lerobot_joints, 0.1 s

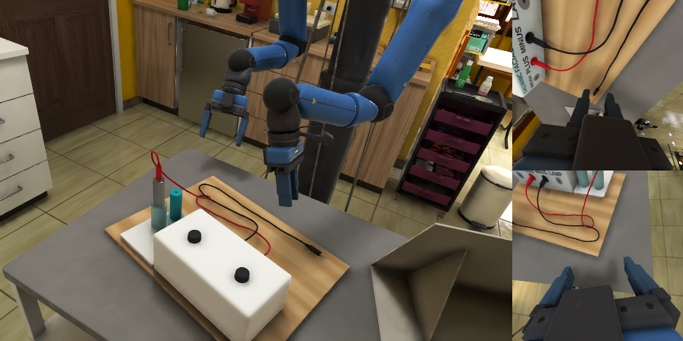R joints 3 -33 128 14 -59 -22, 370 -183 105, 61 18 -78, 28 -96 0, 94. L joints -27 15 91 -22 -107 -66, 504 89 115, 13 34 -93, -99 -3 -15, 30. Torso joints 806. Base. Camera 1124 272 595, -76 -34 -55, -49 86 15
{"right_j1.pos": 2.7, "right_j2.pos": -32.7, "right_j3.pos": 128.2, "right_j4.pos": 13.9, "right_j5.pos": -58.7, "right_j6.pos": -22.0, "right_grip.pos": 100, "left_j1.pos": -27.2, "left_j2.pos": 14.9, "left_j3.pos": 91.4, "left_j4.pos": -22.4, "left_j5.pos": -107.5, "left_j6.pos": -66.3, "left_grip.pos": 32, "t1.pos": 805.8, "forward.pos": 0.0, "left.pos": 0.0, "turn_left.pos": 0.0}

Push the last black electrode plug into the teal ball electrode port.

{"right_j1.pos": 2.7, "right_j2.pos": -32.7, "right_j3.pos": 128.2, "right_j4.pos": 13.9, "right_j5.pos": -58.7, "right_j6.pos": -22.0, "right_grip.pos": 100, "left_j1.pos": -27.3, "left_j2.pos": 13.9, "left_j3.pos": 87.5, "left_j4.pos": -29.4, "left_j5.pos": -105.8, "left_j6.pos": -71.2, "left_grip.pos": 32, "t1.pos": 805.8, "forward.pos": 0.0, "left.pos": 0.0, "turn_left.pos": 0.0}
